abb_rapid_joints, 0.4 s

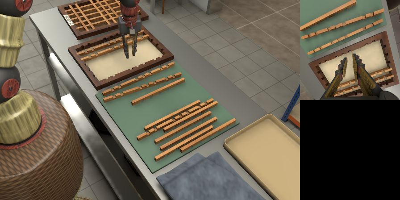R joints -8 32 32 78 3 37 -46, 645 108 118, 1 1 -100, -79 62 0, 18. Torso joints 368. Base. Camera -195 -665 1056, 53 41 -74, 64 -77 3
MoveAbsJ [-7.5,32.3,32.5,77.7,2.5,37.2,-46.3], vmax, fine, tool0;
g_MoveTo 18.3;
Set_torso [367.5];
Set_base [0.0,0.0,0.0];

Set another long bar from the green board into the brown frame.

MoveAbsJ [-5.3,30.5,33.5,79.9,2.4,35.6,-31.1], vmax, fine, tool0;
